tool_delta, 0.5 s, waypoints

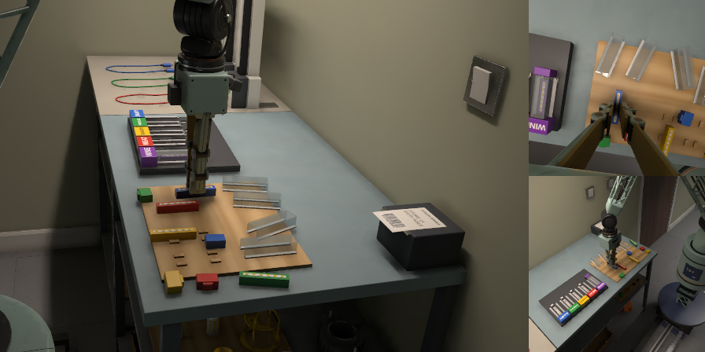R -97 524 1104, 0 100 0, 34 0 -94, 15. Base. Camera 1438, 4 41 91, 100 -9 0

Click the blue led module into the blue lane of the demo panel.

R507327449500500503485 B500500500
